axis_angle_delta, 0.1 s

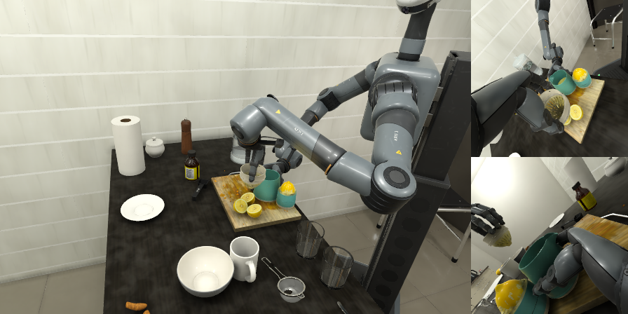R 399 193 68, -34 93 -14, 94 34 -1, 92, tips 17 -7 124, 29 102 125, 6 101 125, -18 104 122. L 393 362 218, 1 0 -100, -21 98 0, 74, tips 17 -2 124, 28 -90 125, 6 -93 124, -16 -87 121. Camera 107 1121 702, 37 -79 -48, -89 -45 5

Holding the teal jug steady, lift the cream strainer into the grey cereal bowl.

right position: 0.0 0.0 0.0; gripper: 7.7; thumb: 0.0 1.1 0.3; index: -0.1 -0.8 0.2; middle: 0.0 -0.3 0.0; ring: 0.0 0.0 0.0
left position: 0.1 5.5 0.0; rotation: 0.00 0.00 1.00 9.5; gripper: 5.9; thumb: 0.1 -1.5 0.1; index: -0.1 0.8 0.1; middle: 0.0 0.6 -0.1; ring: 0.0 0.0 0.0
